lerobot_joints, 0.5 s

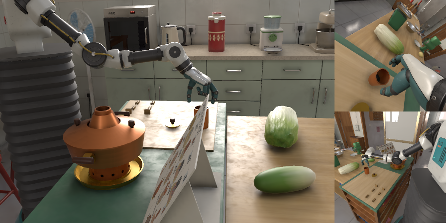R joints 38 25 55 8 -60 18, 592 -506 129, -1 0 -100, 86 -50 -1, 80, tips 15 -1 124, 24 94 126, 7 94 125, -10 40 66, -21 39 59. Torso joints 444. Base. Camera 43 -1649 567, 31 88 -36, 94 -35 -4
{"j1.pos": 37.8, "j2.pos": 24.9, "j3.pos": 54.8, "j4.pos": 8.3, "j5.pos": -60.2, "j6.pos": 18.5, "grip.pos": 83, "thumb_x.pos": 15.1, "thumb_y.pos": -1.0, "thumb_z.pos": 124.4, "index_x.pos": 24.0, "index_y.pos": 94.2, "index_z.pos": 125.5, "middle_x.pos": 6.7, "middle_y.pos": 93.9, "middle_z.pos": 125.2, "ring_x.pos": -10.0, "ring_y.pos": 40.1, "ring_z.pos": 66.0, "little_x.pos": -21.1, "little_y.pos": 38.7, "little_z.pos": 59.4, "t1.pos": 443.9, "forward.pos": 0.0, "left.pos": 0.0, "turn_left.pos": 0.0}

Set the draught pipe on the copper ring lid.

{"j1.pos": 36.6, "j2.pos": 25.3, "j3.pos": 55.3, "j4.pos": 8.9, "j5.pos": -58.4, "j6.pos": 18.8, "grip.pos": 83, "thumb_x.pos": 14.6, "thumb_y.pos": -1.0, "thumb_z.pos": 124.1, "index_x.pos": 23.9, "index_y.pos": 93.9, "index_z.pos": 125.2, "middle_x.pos": 6.7, "middle_y.pos": 94.1, "middle_z.pos": 125.2, "ring_x.pos": -10.1, "ring_y.pos": 40.2, "ring_z.pos": 65.3, "little_x.pos": -21.0, "little_y.pos": 39.0, "little_z.pos": 58.6, "t1.pos": 443.9, "forward.pos": 0.0, "left.pos": 0.0, "turn_left.pos": 0.0}
